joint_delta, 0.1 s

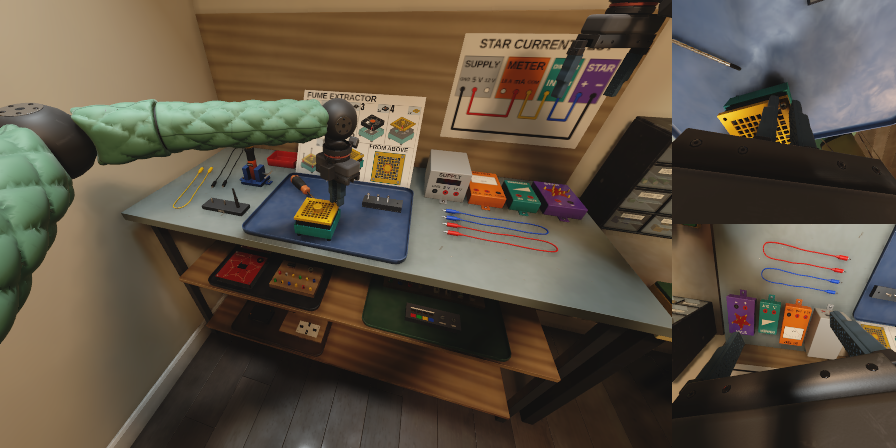R joints -14 122 23 96 121 -92 17, 672 -586 1146, 0 0 -100, 0 100 0, 110. L joints 98 21 -94 100 97 -87 -152, 731 -78 879, 0 0 -100, -77 -64 0, 15. Torso joints 489. Camera 147 -14 1260, 78 -8 -62, -11 -99 0

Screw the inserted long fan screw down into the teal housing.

L502500498502498502616500
